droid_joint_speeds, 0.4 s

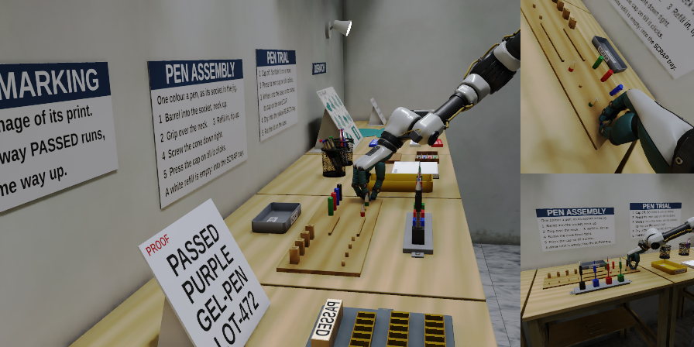R joints -20 50 83 26 -30 39, 339 -583 26, 4 -2 -100, 90 -44 5, 6, tips 15 35 124, 24 54 126, 6 56 126, -10 40 66, -22 39 60. Torso joints 457. Base. Camera 1478 355 394, -62 -76 -20, -77 64 -5

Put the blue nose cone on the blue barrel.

[-0.04, 0.04, 0.04, 0.00, -0.01, 0.06, 1.00, 0.001, 0.015, -0.004, -0.002, 0.001, -0.004, 0.001, -0.010, -0.004, 0.000, 0.002, -0.009, 0.003, 0.000, -0.009, 0.000, 0.000, 0.000, 0.000]
